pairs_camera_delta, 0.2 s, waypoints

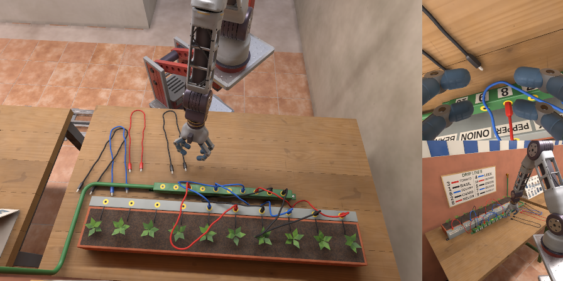R -67 51 946, -11 72 69, 93 32 -19, 40, tips 18 -28 131, 18 28 131, -18 28 131, -18 -28 130. Base. Camera 939, 1 -49 -87

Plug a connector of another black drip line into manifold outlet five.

position x=-24 y=-3 z=+12 rotation rx=+9.8 ry=-9.7 rz=-13.9 grip=-1 index index_x=+0 index_y=+0 index_z=+0 middle middle_x=+0 middle_y=+0 middle_z=+0 ring ring_x=+0 ring_y=+1 ring_z=+0
